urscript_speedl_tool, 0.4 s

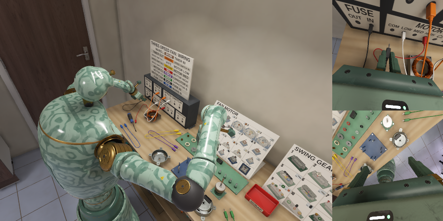R 189 621 525, 0 100 1, 17 1 -99, 110. L -152 841 1257, 53 77 37, 58 -1 -81, 11. Base. Camera 932, 2 60 80, 100 -4 0

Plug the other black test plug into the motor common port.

speedl(in_tool([0.000, 0.000, 0.000, 0.00, 0.00, 0.00]), a=5) # right
rq_move(0) # right
speedl(in_tool([0.049, 0.003, 0.103, 0.04, 0.01, -0.06]), a=5) # left
rq_move(254) # left
set_base([0.000, 0.000, 0.000])
